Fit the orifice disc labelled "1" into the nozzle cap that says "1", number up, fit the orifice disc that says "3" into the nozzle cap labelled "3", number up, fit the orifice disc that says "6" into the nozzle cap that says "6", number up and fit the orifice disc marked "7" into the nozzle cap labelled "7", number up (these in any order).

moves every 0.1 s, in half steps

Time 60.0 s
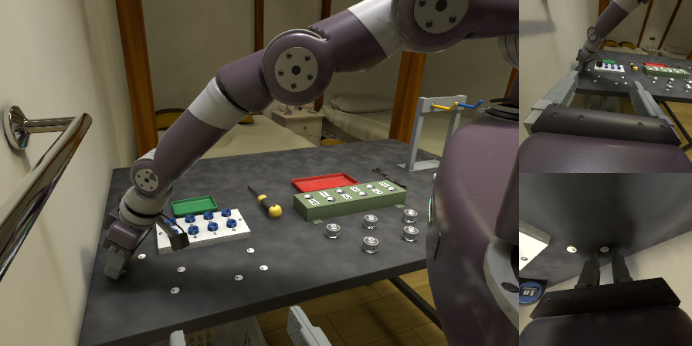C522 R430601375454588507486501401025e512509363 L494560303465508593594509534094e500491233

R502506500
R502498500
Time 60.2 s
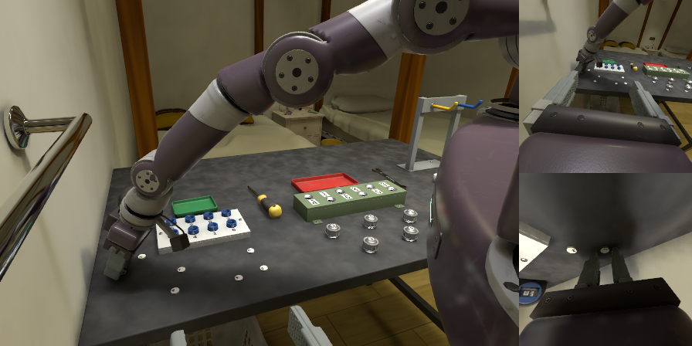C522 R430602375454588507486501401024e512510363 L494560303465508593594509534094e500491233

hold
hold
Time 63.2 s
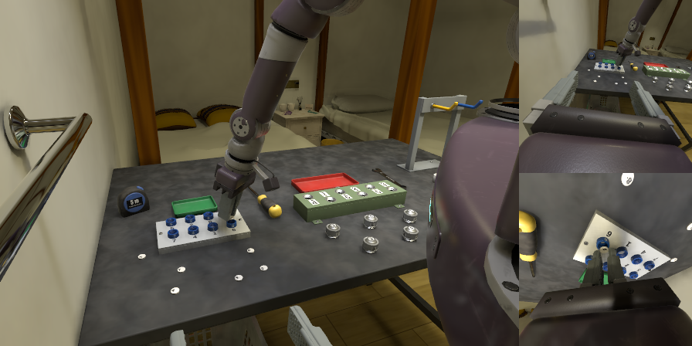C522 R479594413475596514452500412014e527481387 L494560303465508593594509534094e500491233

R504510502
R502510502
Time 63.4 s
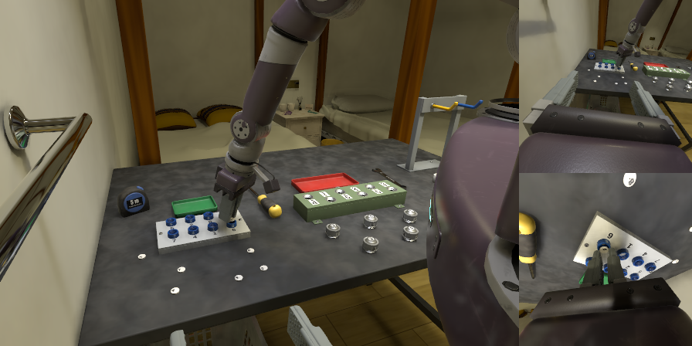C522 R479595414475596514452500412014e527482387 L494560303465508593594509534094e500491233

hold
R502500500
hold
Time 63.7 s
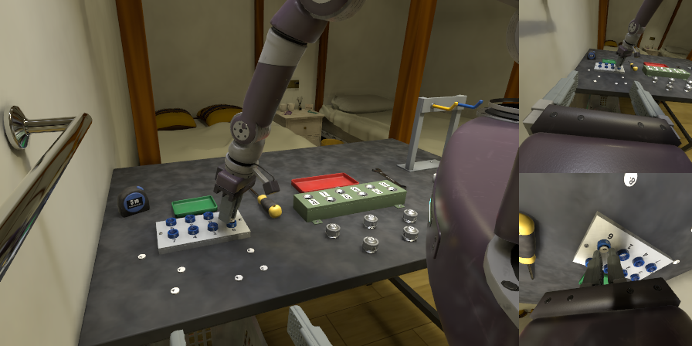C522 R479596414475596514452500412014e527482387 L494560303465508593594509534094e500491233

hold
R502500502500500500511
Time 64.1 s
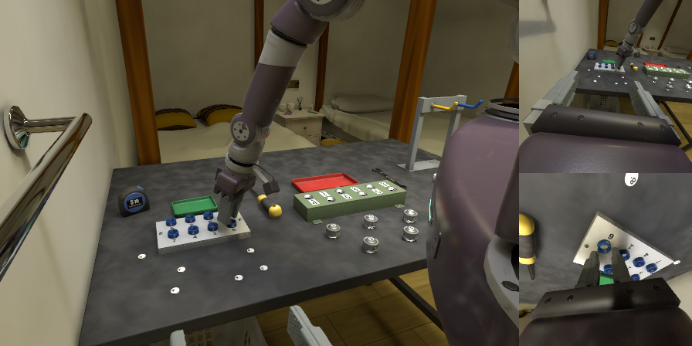C522 R479596414475596514452500412025e527483387 L494560303465508593594509534094e500491233

hold
hold
hold
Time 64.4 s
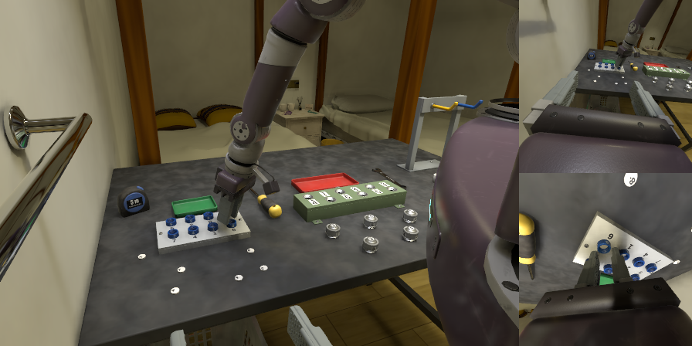C522 R479596414475596514452500412025e527482387 L494560303465508593594509534094e500491233

R493484486500496502500
R482468467502492504500
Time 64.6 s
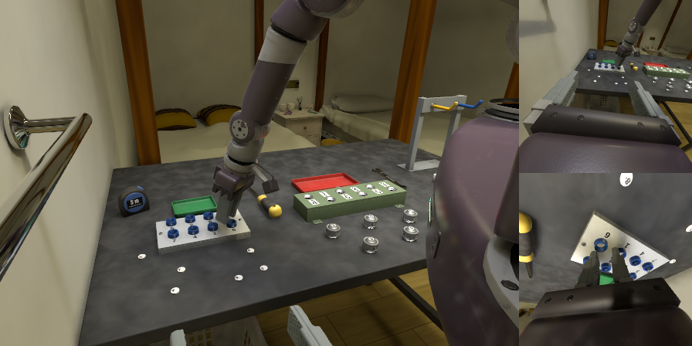C522 R478594412474595514453500411025e527481386 L494560303465508593594509534094e500491233

R466470440502486504500
R451480419502480504500
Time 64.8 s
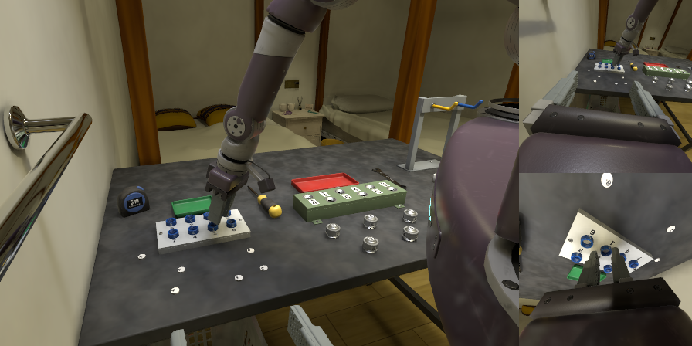C522 R474591404471595513459500409025e526479383 L494560303465508593594509534094e500491233

R444494409502476506500
R444506407500476506500
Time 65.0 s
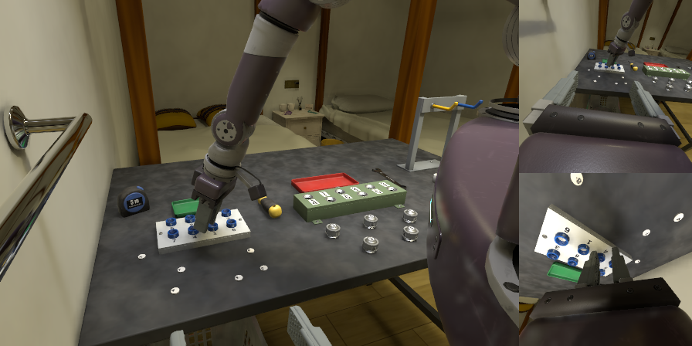C522 R468591394469594512467501406025e523479377 L494560303465508593594509534094e500491233

R446522409500476506500
R451532415500478506500
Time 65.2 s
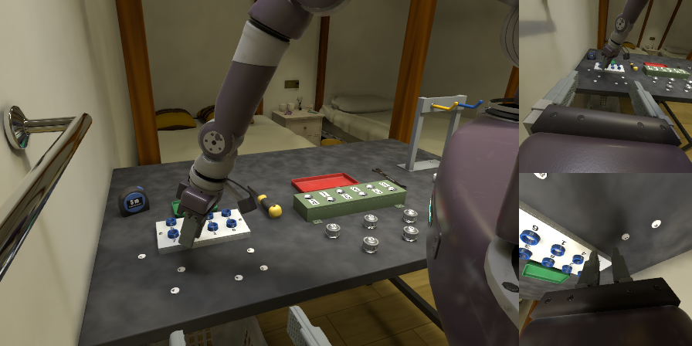C522 R462594385466594509475501403025e520481371 L494560303465508593594509534094e500491233

R466540436500484506500
R478538459500492506500
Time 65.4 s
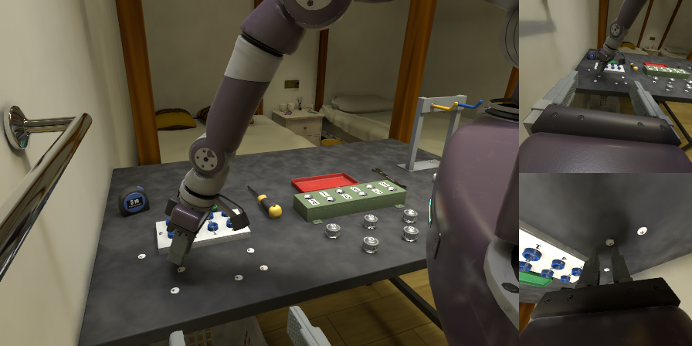C522 R458598379464593508480500402025e518486368 L494560302465508593594509534094e500491233

R491522481500496504500
hold
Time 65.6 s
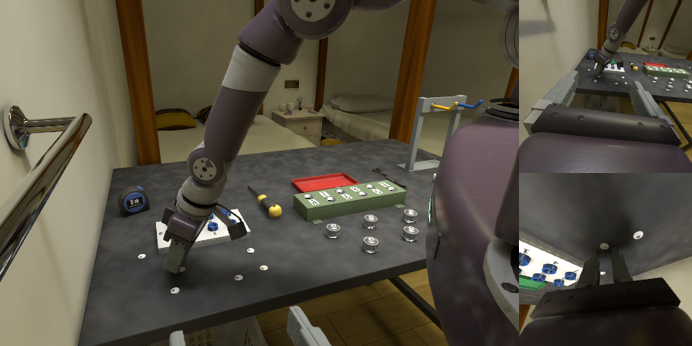C522 R457600378463593508481500402025e517489366 L494560303465508593594509534094e500491233

hold
hold
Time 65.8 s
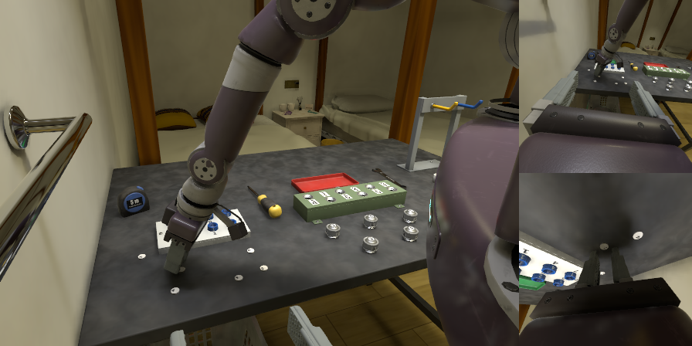C522 R457600377463593507481500402025e517489366 L494560303465508593594509534094e500491233

R502500500
R502502500
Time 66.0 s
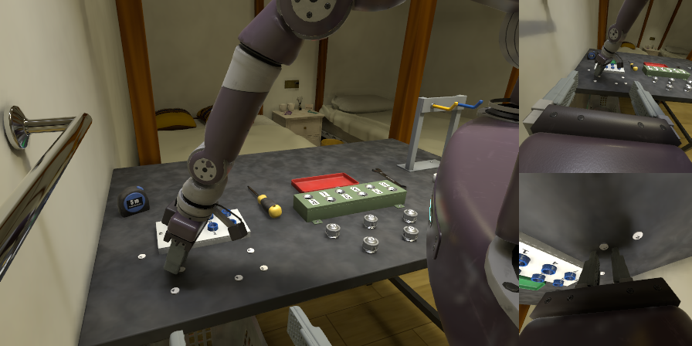C522 R457600377463593507481500402025e517490366 L494560303465508593594509534094e500491233

R504504500
R504504500
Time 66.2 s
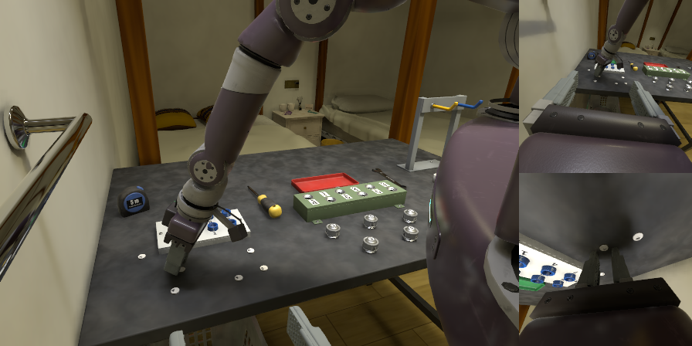C522 R458601377463593507481500402025e517490366 L494560303465508593594509534094e500491233

R504504500
R502506502
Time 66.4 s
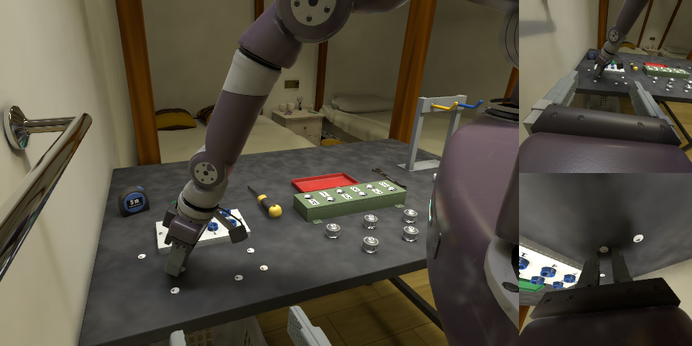C522 R458602377463593507481500402025e517491366 L494560303465508593594509534094e500491233

R502506502
R502506500
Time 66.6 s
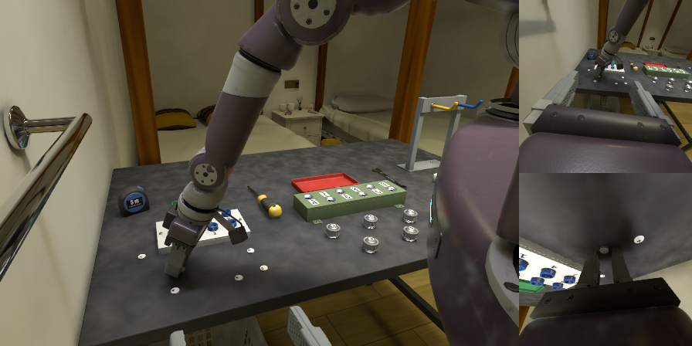C522 R458602377463593507481500402024e517491366 L494560303465508593594509534094e500491233

R502498500
hold
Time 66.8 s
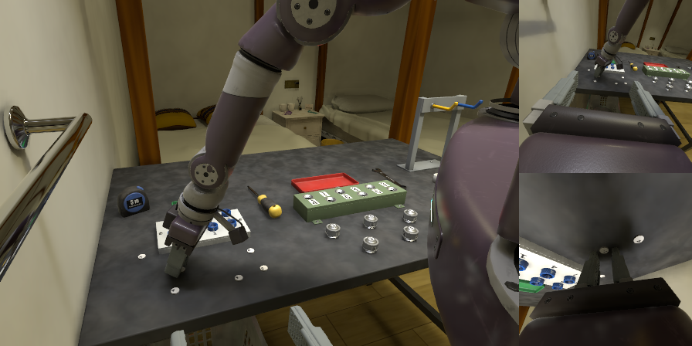C522 R458602377463593507481500402025e517491366 L494560303465508593594509534094e500491233

R502498502
hold
hold
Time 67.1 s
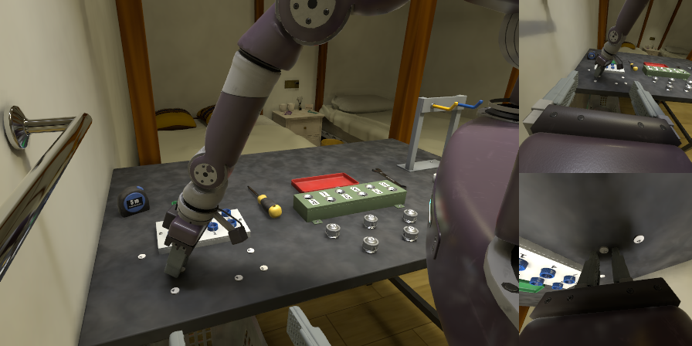C522 R458602377463593507481500402025e517491366 L494560303465508593594509534094e500491233

hold
hold
R502500500500500500475
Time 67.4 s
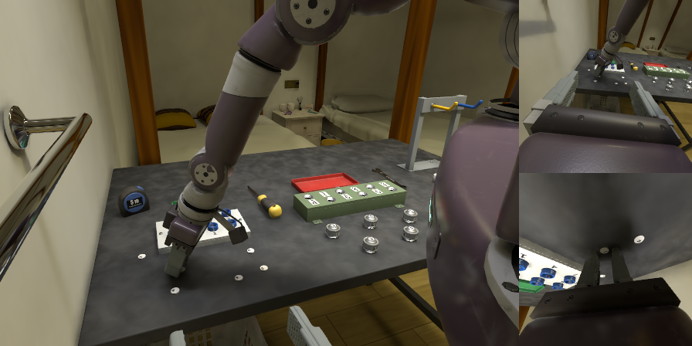C522 R458602377463593507481500402025e517491366 L494560303465508593594509534094e500491233

hold
hold
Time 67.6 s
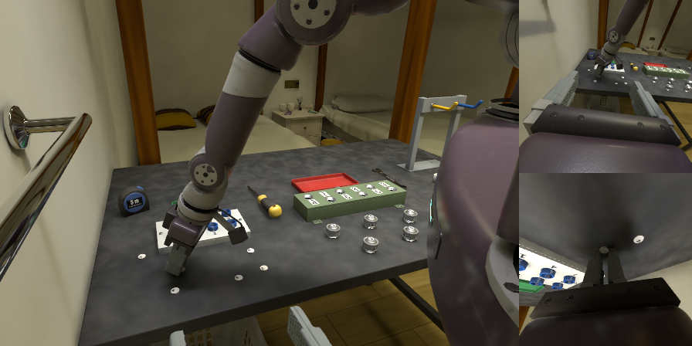C522 R458602377463593507481500402014e517491366 L494560302465508593594509534094e500491233

hold
R502496502
R500476508498502496500
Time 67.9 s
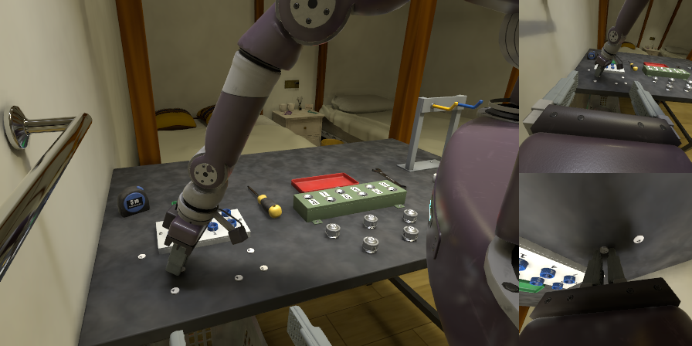C522 R458602377464593507481500402014e517491366 L494560303465508593594509534094e500491233

R497454518498504492500
R486446541497506488500
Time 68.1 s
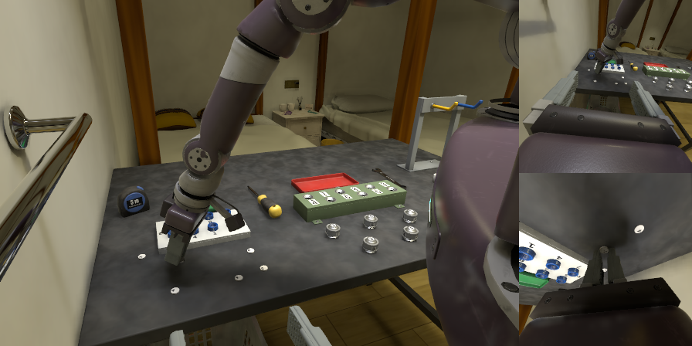C522 R457596380467594507479500402014e517488367 L494560303465508593594509534094e500491233

R474450568497512484500
R465468588495516484500
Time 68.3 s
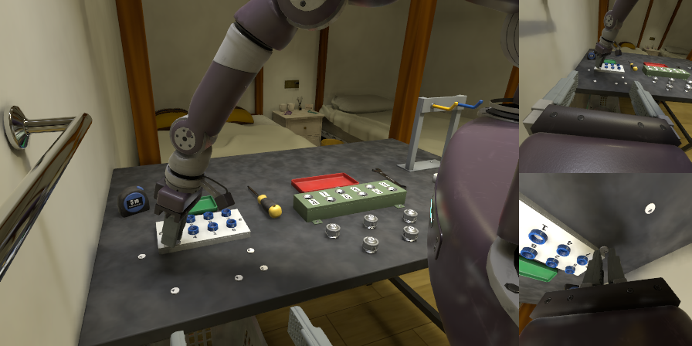C522 R453591388473596507474500403014e516486370 L494560302465508593594509534094e500491233

R463490592495516484500
R470512574497512488500
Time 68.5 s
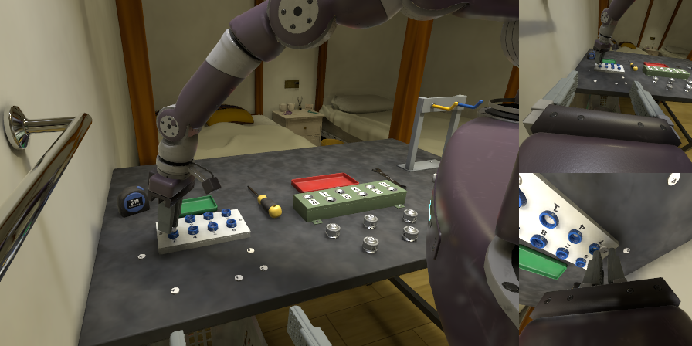C522 R449591398479598506469499405014e515492376 L494560303465508593594509534094e500491233

R483520549500506492500
R493516524
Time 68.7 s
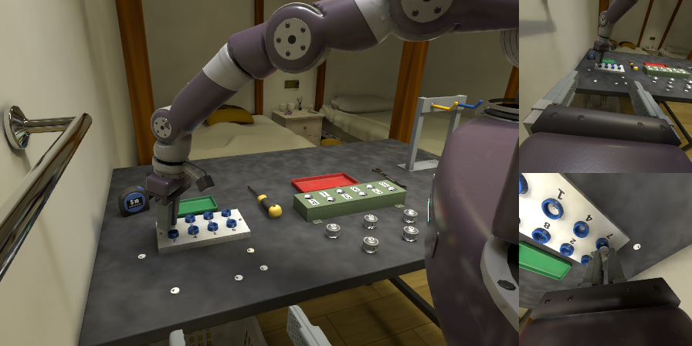C522 R448594402482598506467500405014e514500378 L494560303465508593594509534094e500491233

hold
hold
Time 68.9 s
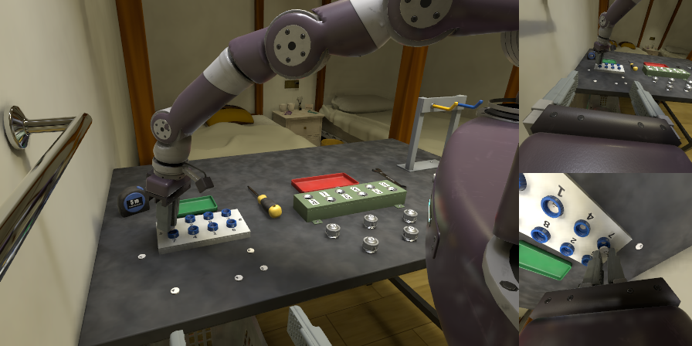C522 R448594402482598506467500405014e514503379 L494560303465508593594509534094e500491233

R502498500500502500500
R502498500
